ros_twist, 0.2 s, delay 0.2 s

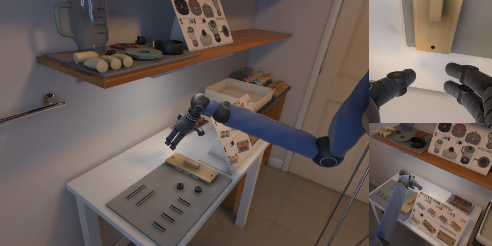R 746 -383 139, 42 -22 -88, 28 95 -10, 43, tips 0 -34 177, 15 32 178, -15 32 178. Base. Camera 443 531 732, 25 -85 -46, -95 -31 6

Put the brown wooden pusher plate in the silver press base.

twist: {linear: {x: -0.139, y: 0.039, z: -0.064}, angular: {x: 0.36, y: 0.70, z: 0.02}}
gripper: {position: 0.043}
thumb: {thumb_x: 0.000, thumb_y: 0.000, thumb_z: 0.000}
index: {index_x: 0.000, index_y: 0.000, index_z: 0.000}
middle: {middle_x: 0.000, middle_y: 0.000, middle_z: 0.000}
cmd_vel: {linear: {x: 0.000, y: 0.000}, angular: {z: 0.00}}
